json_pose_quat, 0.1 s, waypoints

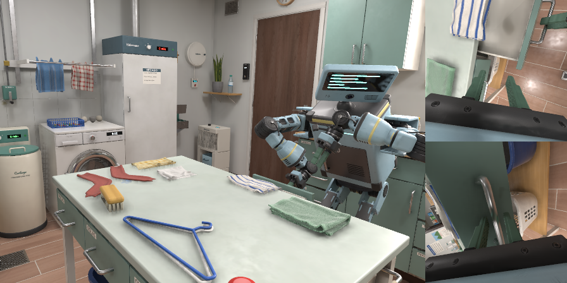R 452 -87 757, 87 0 -49, -49 0 -87, 30. L 515 99 970, 42 -21 -88, -90 0 -43, 40. Base. Camera 1668 761 1300, -64 -74 -20, -76 65 3
{"right": {"position": [0.452, -0.087, 0.757], "rotation": [0.354, -0.611, 0.610, -0.358], "gripper": 0.030}, "left": {"position": [0.515, 0.099, 0.970], "rotation": [0.080, -0.669, 0.703, -0.228], "gripper": 0.040}, "base": [0.000, 0.000, 0.000]}

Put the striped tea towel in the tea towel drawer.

{"right": {"position": [0.453, -0.087, 0.757], "rotation": [0.353, -0.612, 0.611, -0.358]}, "left": {"position": [0.514, 0.099, 0.970]}}
